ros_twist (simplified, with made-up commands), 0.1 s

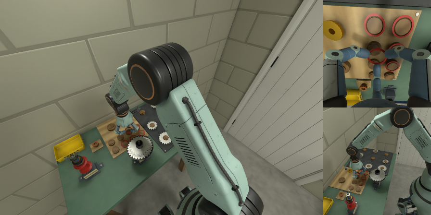R 488 85 38, 1 -1 -100, -92 40 -1, 34, tips 0 -25 133, 22 13 132, -21 12 132. Base. Camera 40 163 645, 57 -40 -71, -58 -82 0

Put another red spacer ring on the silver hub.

twist: {linear: {x: -0.117, y: 0.004, z: 0.160}, angular: {x: 0.03, y: 0.03, z: -0.15}}
gripper: {position: 0.019}
thumb: {thumb_x: 0.000, thumb_y: 0.000, thumb_z: 0.000}
index: {index_x: -0.010, index_y: 0.000, index_z: -0.010}
middle: {middle_x: 0.010, middle_y: 0.000, middle_z: -0.010}
cmd_vel: {linear: {x: 0.000, y: 0.000}, angular: {z: 0.00}}
